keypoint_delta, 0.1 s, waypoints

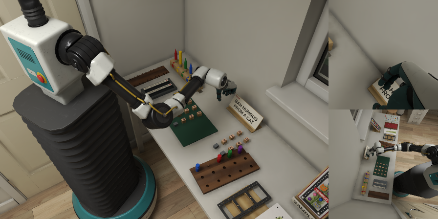R 226 953 946, -1 100 1, 66 0 75, 35, tips 14 22 124, 23 71 125, 7 71 125, -10 40 66, -21 40 59. Base. Camera 1850, -5 74 67, 100 7 0

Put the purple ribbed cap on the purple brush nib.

R518507468494499499507499500t500500500i500500500r500500500l500500500 B500500500
